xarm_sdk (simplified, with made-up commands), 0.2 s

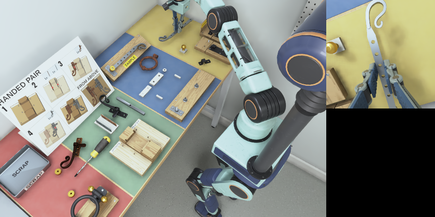R 660 -290 63, 0 0 -100, 100 3 0, 15. Base. Camera -68 633 1045, 37 -41 -83, -74 -67 -1
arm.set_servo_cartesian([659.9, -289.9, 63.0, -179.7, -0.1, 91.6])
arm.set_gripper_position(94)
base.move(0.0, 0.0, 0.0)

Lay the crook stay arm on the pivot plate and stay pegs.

arm.set_servo_cartesian([640.7, -272.5, 103.4, -179.7, -0.2, 86.6])
arm.set_gripper_position(0)
base.move(0.0, 0.1, 0.0)
